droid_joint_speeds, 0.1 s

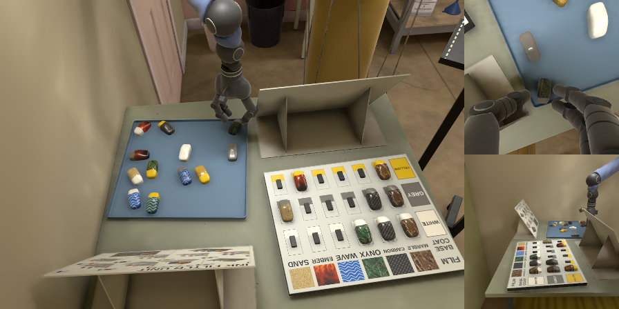R joints 102 77 -122 116 -70 -7 -115, 553 -544 71, 0 0 -100, -46 -89 0, 40, tips 0 -32 176, 15 31 178, -15 30 178. Torso joints 845. Base. Camera 1342 -519 886, -61 -4 -79, 2 100 -6

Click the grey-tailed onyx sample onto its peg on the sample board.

[-0.05, 0.01, -0.04, 0.01, 0.07, -0.05, -0.01, 0.74, 0.000, 0.000, 0.000, 0.000, 0.000, 0.000, 0.000, 0.000, 0.000, -0.005, 0.000, 0.000, 0.00]
